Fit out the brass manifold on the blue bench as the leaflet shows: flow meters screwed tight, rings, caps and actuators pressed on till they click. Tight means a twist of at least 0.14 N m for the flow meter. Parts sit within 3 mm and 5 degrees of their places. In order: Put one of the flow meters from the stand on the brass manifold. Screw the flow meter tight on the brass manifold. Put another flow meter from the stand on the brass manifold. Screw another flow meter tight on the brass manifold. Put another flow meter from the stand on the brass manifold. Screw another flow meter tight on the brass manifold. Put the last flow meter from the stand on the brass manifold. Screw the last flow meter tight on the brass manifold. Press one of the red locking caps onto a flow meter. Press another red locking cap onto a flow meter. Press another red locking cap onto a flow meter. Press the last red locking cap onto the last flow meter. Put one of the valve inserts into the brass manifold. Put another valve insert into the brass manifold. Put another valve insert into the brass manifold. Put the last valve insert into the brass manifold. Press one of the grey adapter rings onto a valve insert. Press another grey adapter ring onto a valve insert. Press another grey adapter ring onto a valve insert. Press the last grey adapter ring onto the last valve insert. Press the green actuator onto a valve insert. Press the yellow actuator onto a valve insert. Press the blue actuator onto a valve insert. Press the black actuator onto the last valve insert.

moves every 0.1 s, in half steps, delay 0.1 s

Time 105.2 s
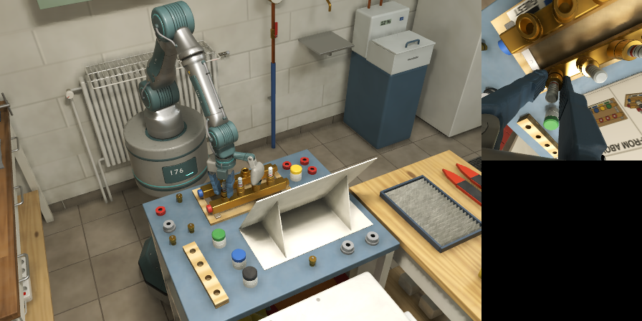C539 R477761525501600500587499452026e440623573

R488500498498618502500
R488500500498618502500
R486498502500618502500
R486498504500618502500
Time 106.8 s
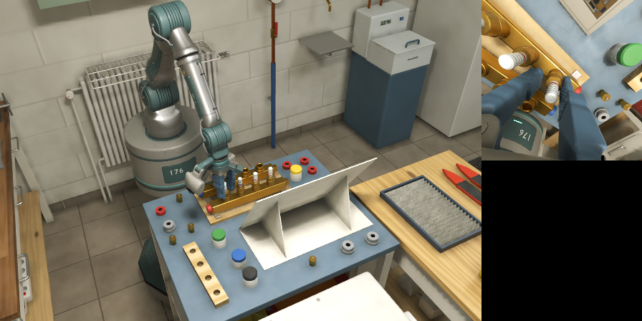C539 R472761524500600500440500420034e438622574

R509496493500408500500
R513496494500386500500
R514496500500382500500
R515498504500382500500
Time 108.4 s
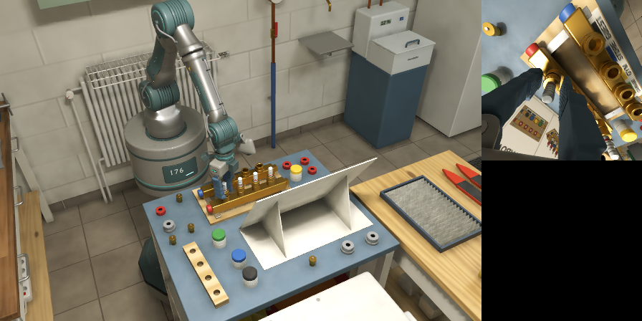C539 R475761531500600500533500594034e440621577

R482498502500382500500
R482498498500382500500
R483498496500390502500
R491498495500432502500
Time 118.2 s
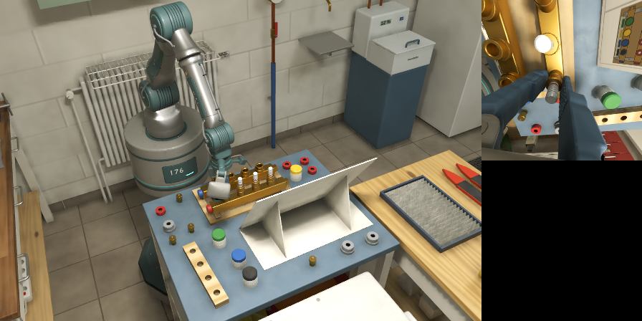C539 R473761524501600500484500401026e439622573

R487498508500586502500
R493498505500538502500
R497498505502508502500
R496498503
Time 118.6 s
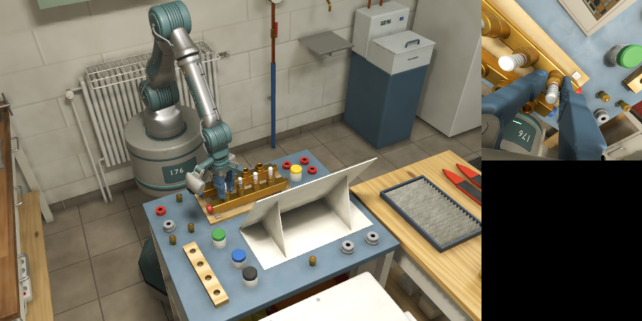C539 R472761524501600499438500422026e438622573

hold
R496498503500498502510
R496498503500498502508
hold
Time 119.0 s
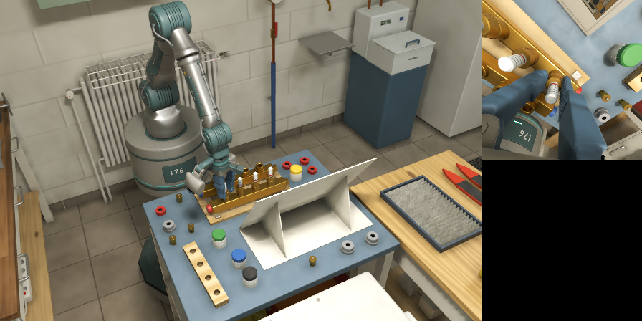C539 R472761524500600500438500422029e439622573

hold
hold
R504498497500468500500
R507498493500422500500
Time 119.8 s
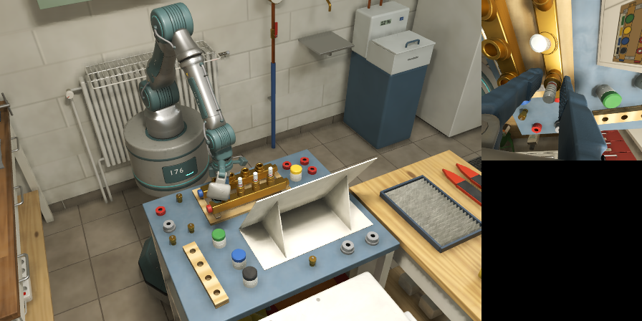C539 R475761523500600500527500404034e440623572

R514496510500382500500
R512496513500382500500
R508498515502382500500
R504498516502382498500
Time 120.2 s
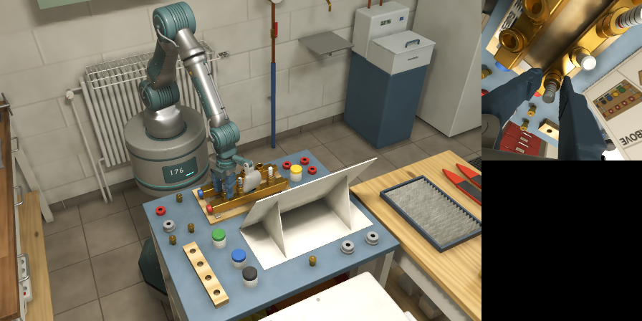C539 R478761526499600500592501460034e442623574

R500498516502382498500
R496498517500384500500
R494498517500384500500
R492496517502382500500
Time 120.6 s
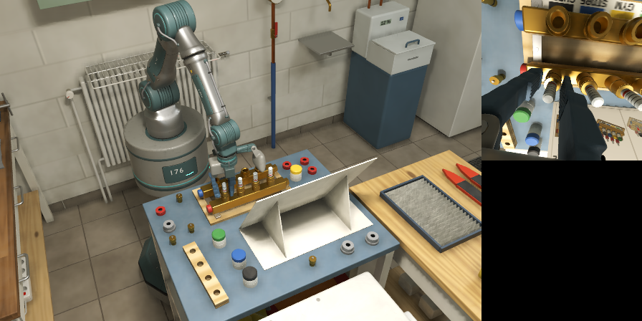C539 R477761529500600499589500546034e441622575

R488496514502382500500
R485498510502382500500
R483498506500382500500
R482498502500382500500
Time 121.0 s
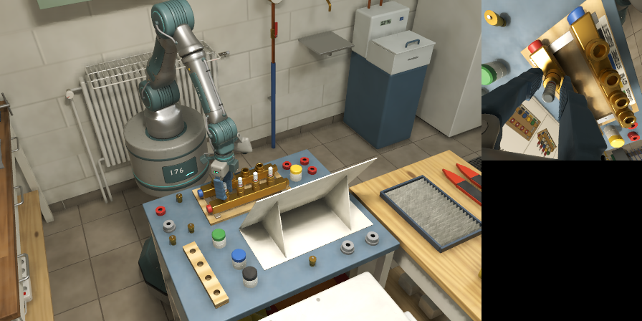C539 R475761531500600500520500598034e440621577

R482498500500384500500
R482498498502384502500
R487498496500412502500
R495498497500460500481
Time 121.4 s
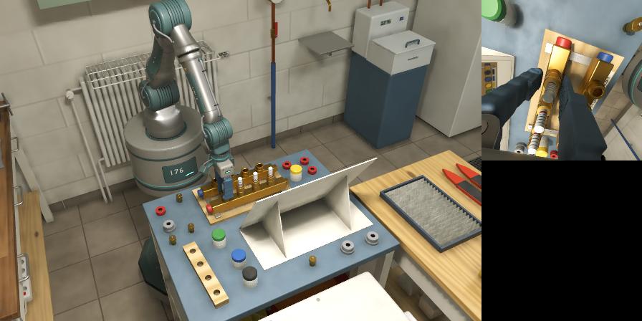C539 R472761530500600500444500583034e438621576

R500498498
hold
hold
hold
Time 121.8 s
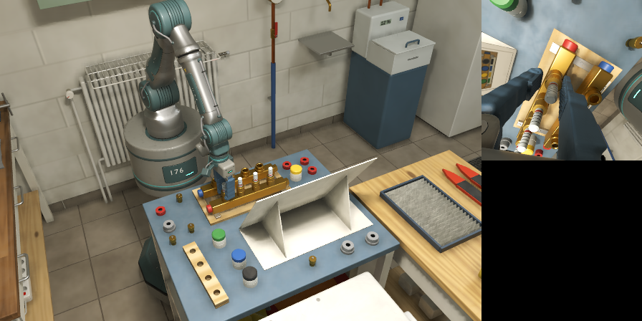C539 R472761530500600500441500581033e438621576

hold
hold
hold
hold
R503498504498530500500
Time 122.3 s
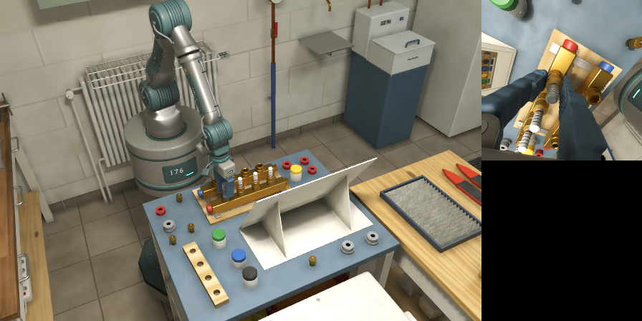C539 R472761529500600501441499581026e439621576

R507498507498576500500
R511498507498606498500
R513498504498614498500
R512498500498614498500
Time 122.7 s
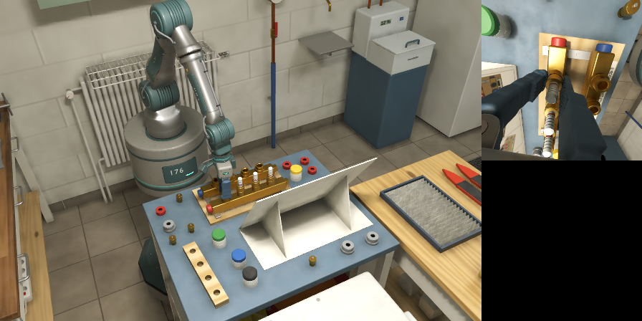C539 R474761530499600500495500600026e440621576

R512498498498616498500
R509498495498616498500
R509498493496614501500
R507498491496614501500
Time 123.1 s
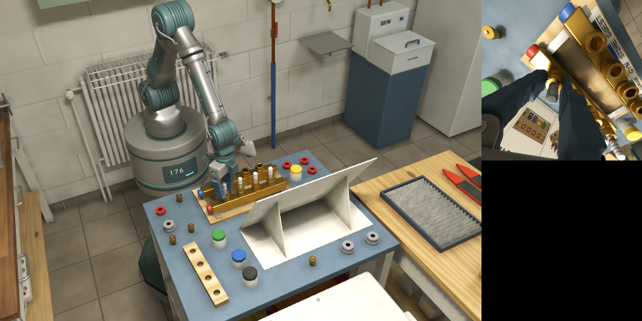C539 R476761529500600501573499568026e441622575

R505498489496614501500
R501498490496614501500
R498498488496614501500
R494498489498614502500
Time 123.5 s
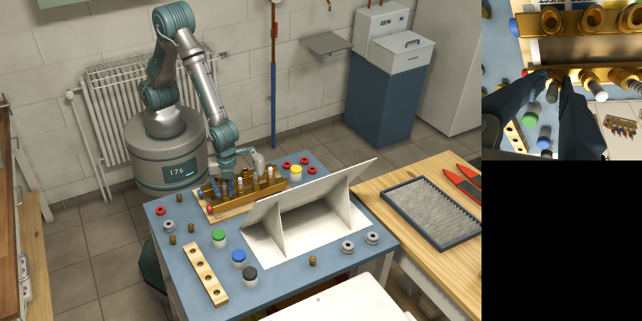C539 R477761527501600501599500489026e441623574

R493498491498614502500
R491498491498614502500
R489498493498614502500
R487498496498614502500
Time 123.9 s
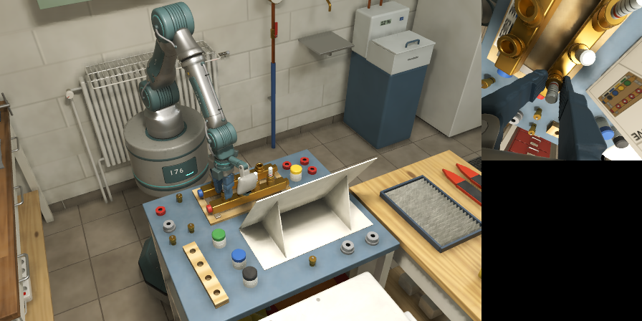C539 R476761524501600500557500418026e440623573

R486498500500614502500
R486498502500608502500
R488498504500596502500
R491498505500578502500
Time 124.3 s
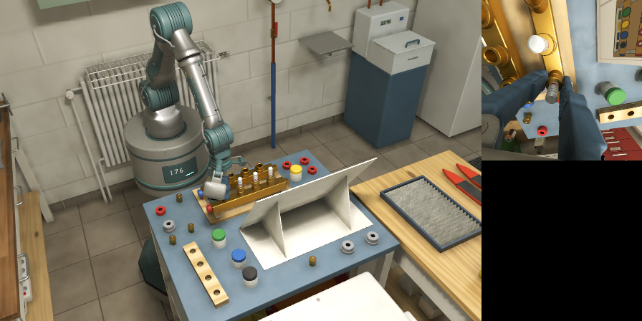C539 R473761524501600500478500402026e439622573

R493496505500560502500
R495496505500538502500
R496496503500518502500
hold
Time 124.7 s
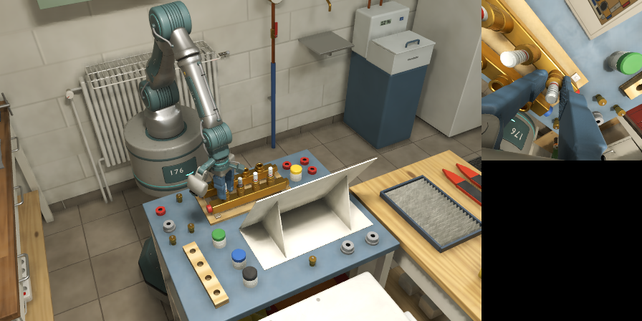C539 R472761524500600499444499417026e439622573

hold
R498498502502502500510
R498498502502502500509
hold
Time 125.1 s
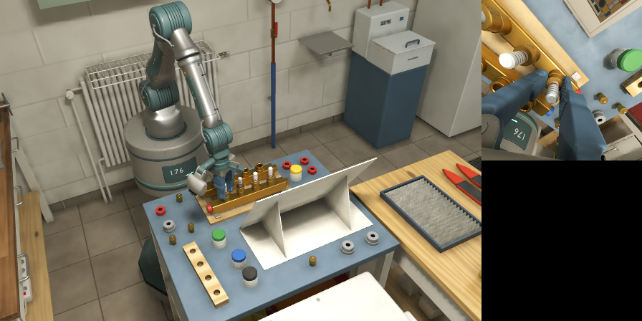C539 R472761524500600500444500417035e439622573

hold
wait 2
R498496500
R496490499
R498466498
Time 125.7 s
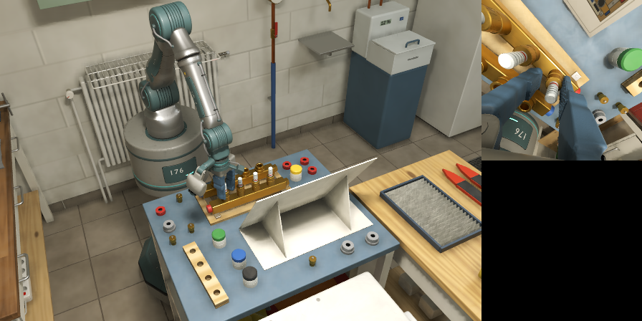C539 R472761524500600500443500418035e438622573

R498440500500500500509
R498428502
R501430504500498500500
R510444511500494500500
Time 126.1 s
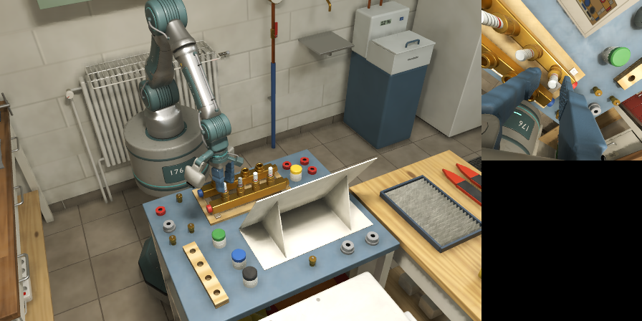C539 R471749524500600500443500418044e433617581

R519458524500486500500
R536474542500476502500
R550484560500466502500
R567498578502460500500
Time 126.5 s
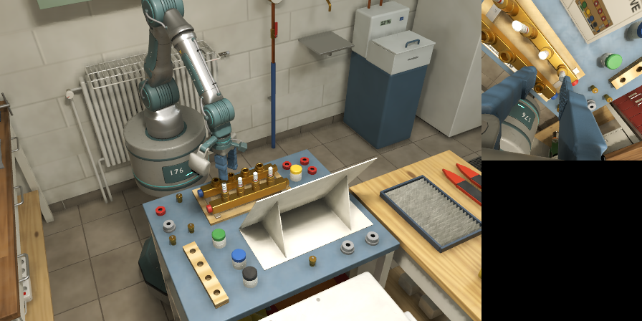C539 R477741530499600500455499411044e434614588

R577510589502460498500
R581526590499466496500
R581536588499474496500
R578540586501486496500
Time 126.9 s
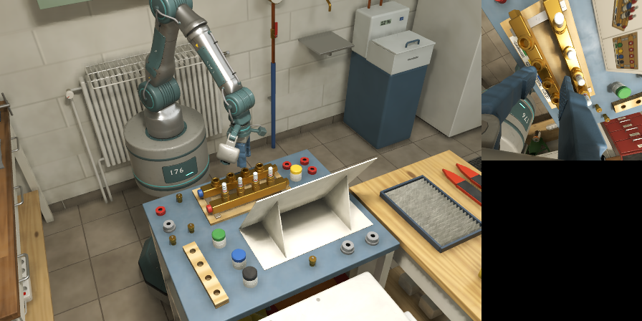C539 R494745549500600499481499402044e442615593

R580540584502496498500
R584542582502498502500
R587544579503494504500
R590546571502482500500
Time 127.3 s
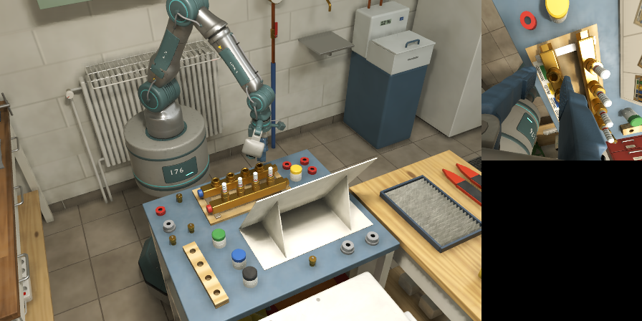C539 R512754567498600499486499401044e457621596

R587548561502472498500
R573552549501470496500
R558552539501472496500
R537544523501482496500
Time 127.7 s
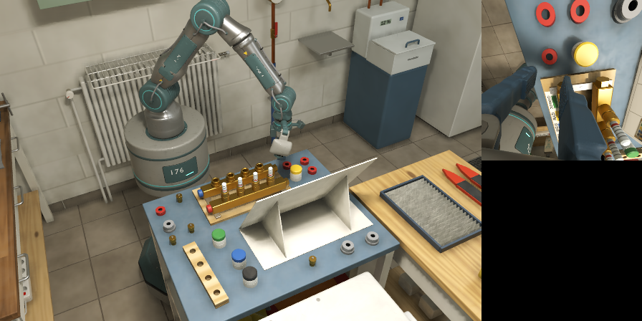C539 R529765579498600499506499400044e471631599

R518534512501490496500
R505520503
hold
hold
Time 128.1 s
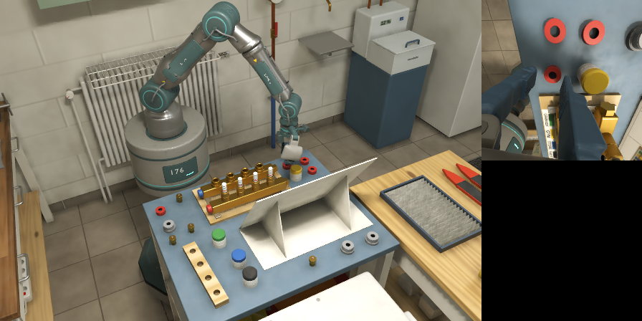C539 R533772581500600500513500401044e475634598

hold
hold
R498516498
R496536499
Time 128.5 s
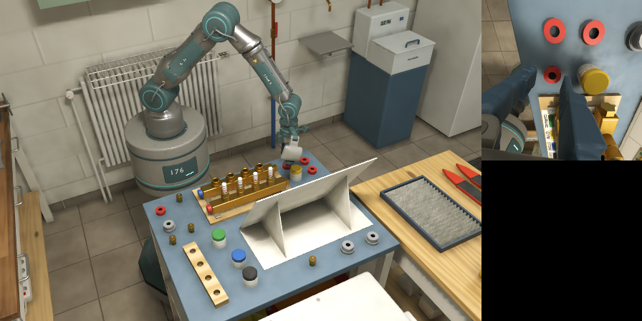C539 R533773581500600500513500401044e476635598

R496542499
R496534501
R497518505
R497504506
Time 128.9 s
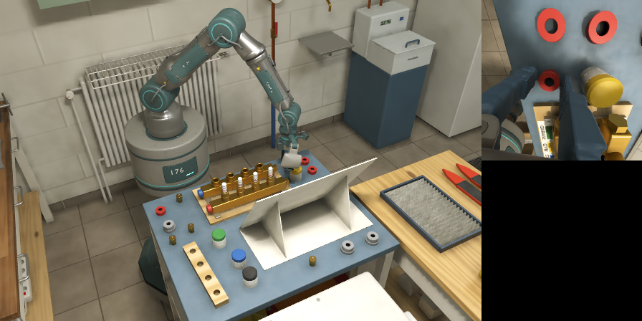C539 R533781581500600500513500401044e480639597

hold
R498496502
R498496500500500500480
hold
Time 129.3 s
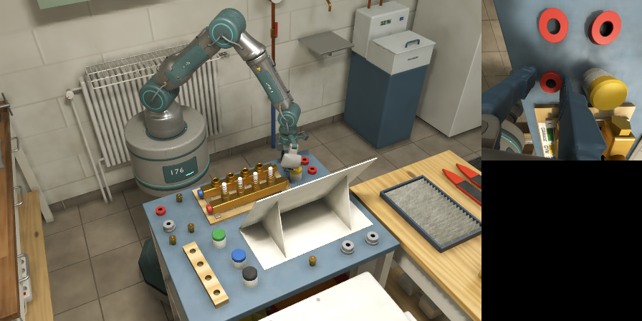C539 R533781582500600500513500401044e480639597

hold
hold
hold
hold
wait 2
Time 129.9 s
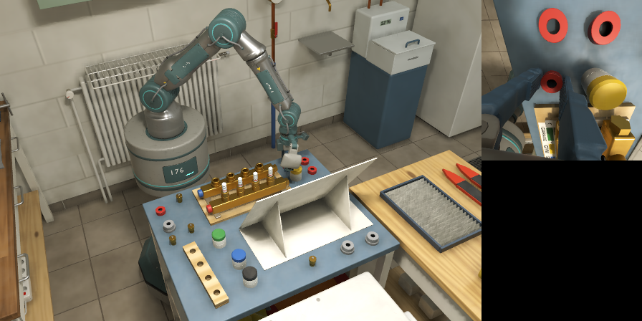C539 R533781582500600500513500401034e480639597

hold
R496496501
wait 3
R496468499
R489434495500502500500
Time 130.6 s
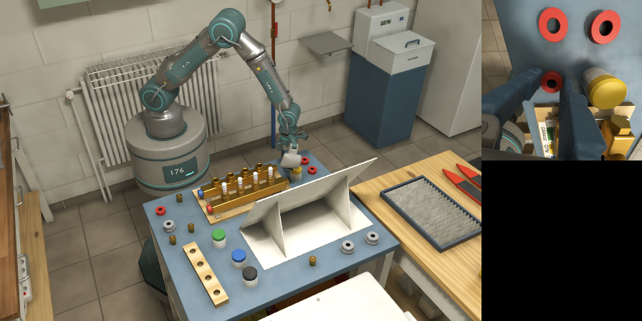C539 R533779581500600500513500401034e478637597

R474408485500508502500
R460402471500514502500
R449402450501522504500
R444410433501526504500
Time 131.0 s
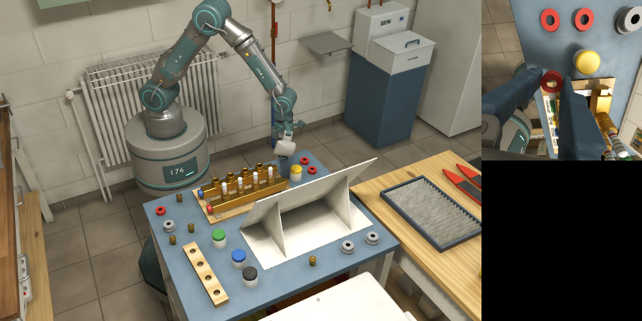C539 R525759575499600500503500400034e464625597

R452422416501530504500
R461432404498530502500
R465444402498522500500
R466458410498512498500
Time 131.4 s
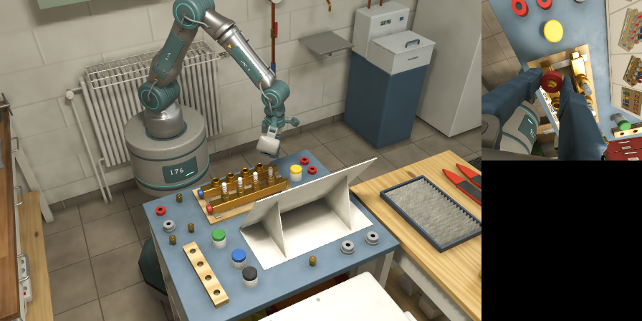C539 R517744556499600501483500401034e453620592

R474476427498506498500
R485494446498506498500
R491514465
R495522480500504500500
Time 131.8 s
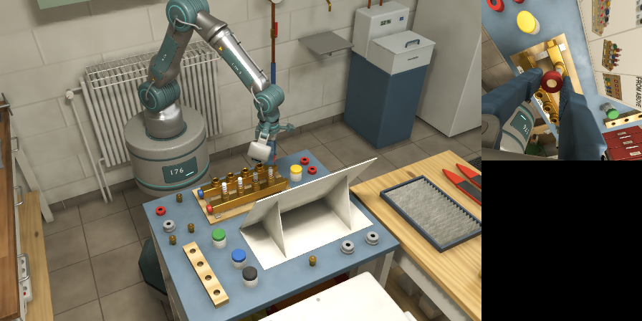C539 R513742543500600500479500402034e451621587

R497516492
hold
hold
hold
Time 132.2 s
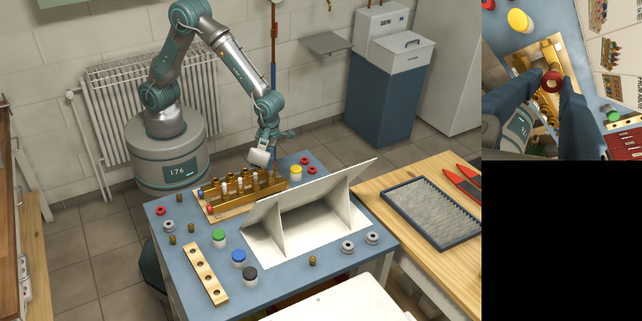C539 R513745542500600500478500403034e452622586

R499514504
R499530504
R499532504
R498528502
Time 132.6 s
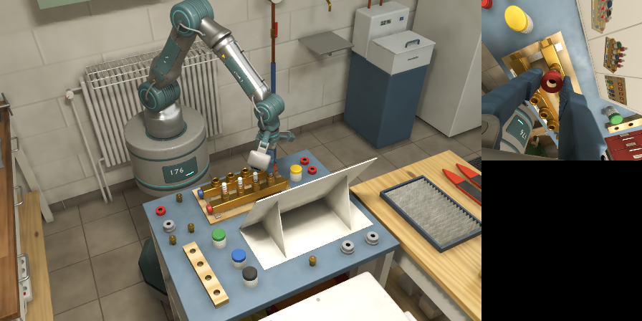C539 R513750542500600500478500403034e455624585

R498530500
R496536501
R498540500
R496528503
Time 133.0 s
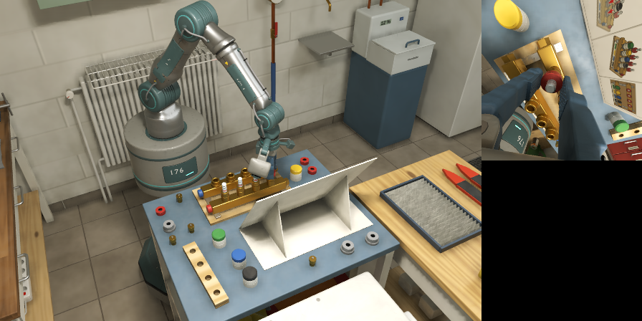C539 R514758542500600501478500403034e458627582

R496520503
R498516502
R498516502
R498514502
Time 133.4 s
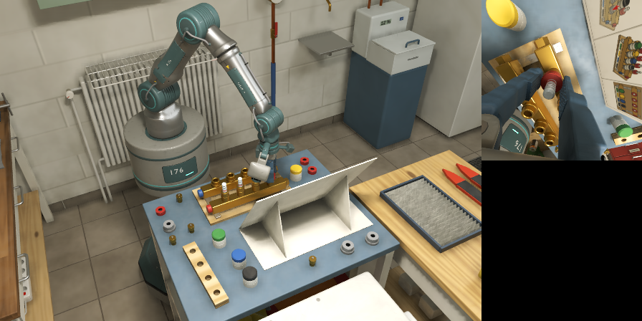C539 R513760542501600500478500402034e459628581

R498502502
R498492502
R498490502498500500500
hold
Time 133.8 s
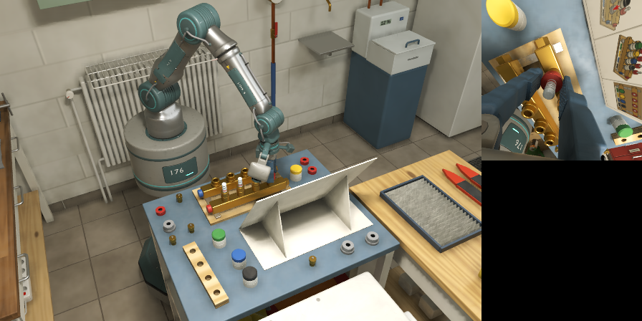C539 R513760542500600500478500402034e459628581

hold
R496496503500500500500
hold
hold
hold
R498498500
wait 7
R498498500500500500510
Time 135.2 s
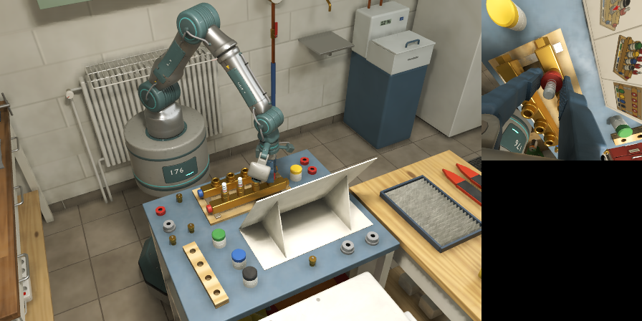C539 R513760542501600500478500402034e459628581

hold
hold
hold
hold
hold
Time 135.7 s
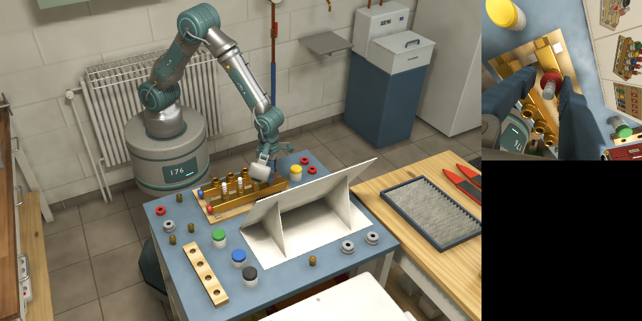C539 R514760542500600500478500402044e459628581

R496492501
R496482499
R496458499
R498436500500500502500
R503422506500498502500
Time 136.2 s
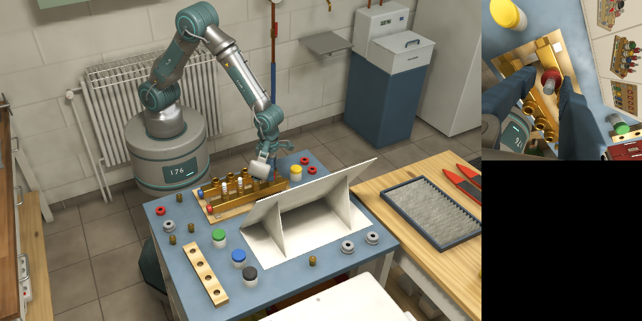C539 R513754542500600500478500402044e455625584

R509422509501496504500
R518440514501492504500
R527466521501488506500
R541494531501482508500
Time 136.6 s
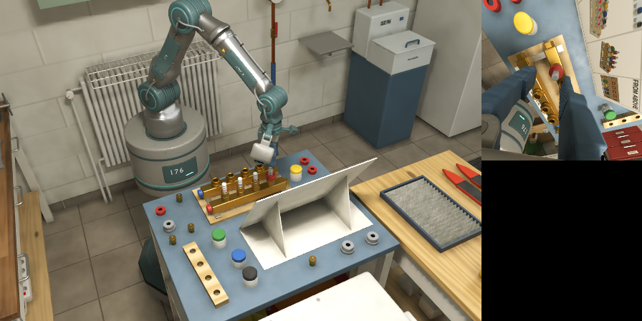C539 R517740544498600500482500402044e454622588

R554514539501472510500
R567530549501452508500
R580540558501438506500
R589546563499442504500
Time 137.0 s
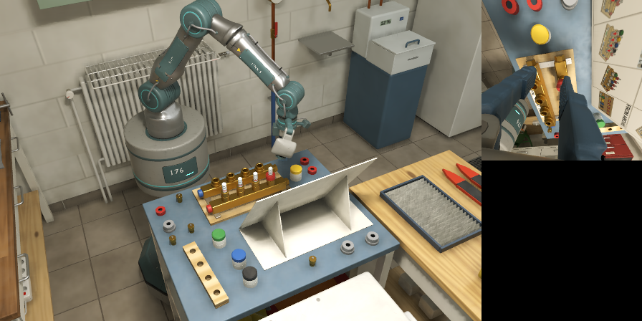C539 R530744553491600499511500401044e466629590

R593552562498454502500
R591560560498456502500
R584566555499450504500
R569566547497446505500
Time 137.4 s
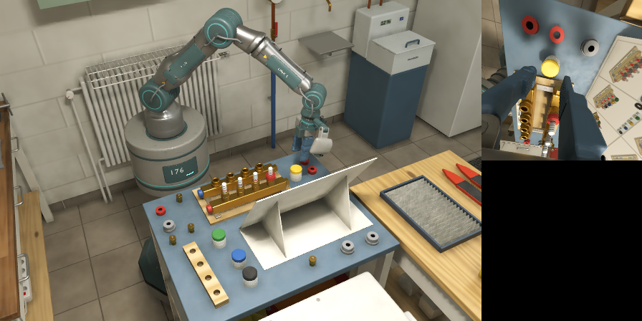C539 R550757567488599494547500411044e483643595

R551560535496448503500
R529550520498464500500
R511538509500480500500
R502520502500492498500
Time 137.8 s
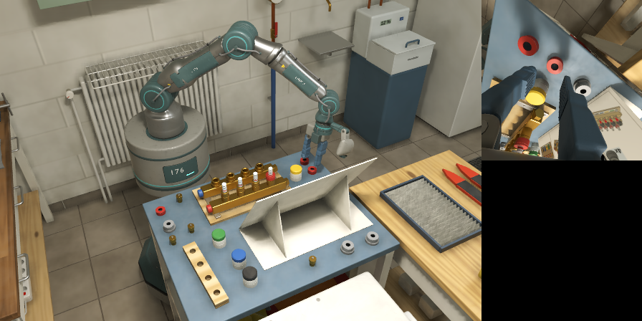C539 R560769573488598488572501431044e491652599

hold
R496498503
hold
R498500500
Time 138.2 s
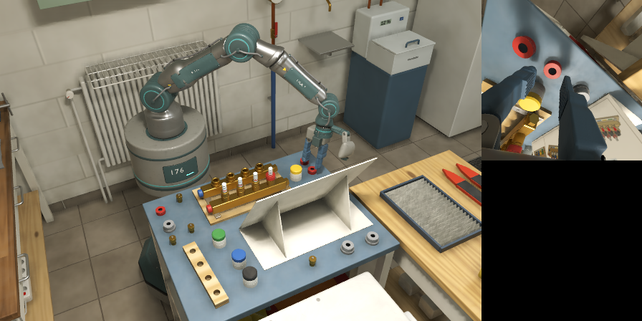C539 R560771573489599487574500432044e492653599

R496516499
R494534497
R491540495
R494532497
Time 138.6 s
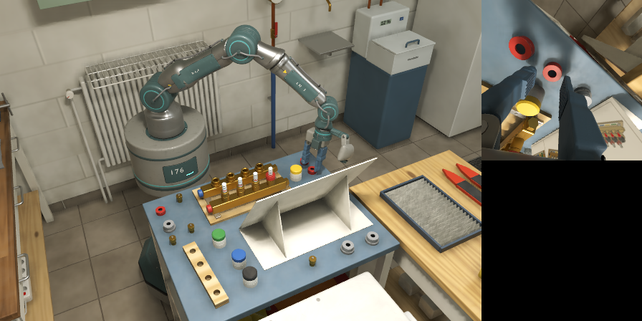C539 R559777573489599488573500432044e493656598

R492518501
R492504503
R492498503
R494498503
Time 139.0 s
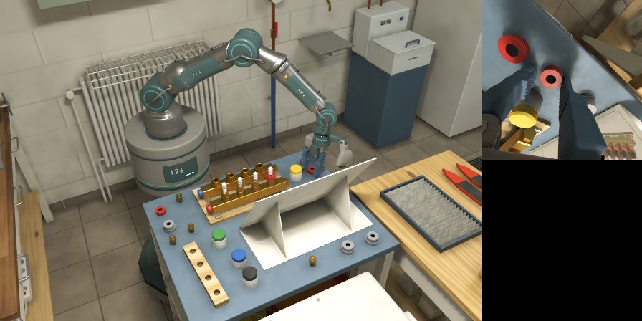C539 R559780573489599487573500432044e494656598

hold
R498498502500500500480
hold
hold
hold
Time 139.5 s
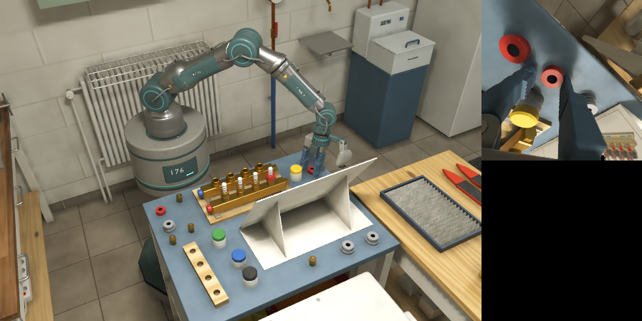C539 R558780573489599487573500432036e494656598

hold
R496498501
hold
hold
